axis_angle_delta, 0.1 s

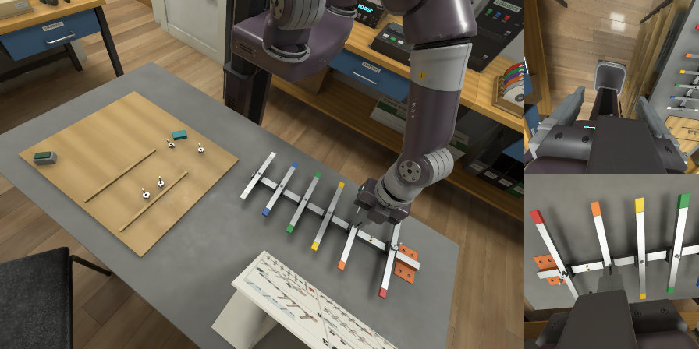R 455 -415 83, 1 0 -100, -100 -8 -1, 2. L 350 26 321, 0 0 -100, 0 -100 0, 94. Base. Camera 323 -799 593, -20 54 -81, 82 55 16

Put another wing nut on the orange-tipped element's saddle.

right position: 0.8 0.5 -0.7; rotation: 0.99 -0.15 0.00 0.3; gripper: 0.0
left position: -0.1 0.0 0.0
base: 0.0 0.0 0.0
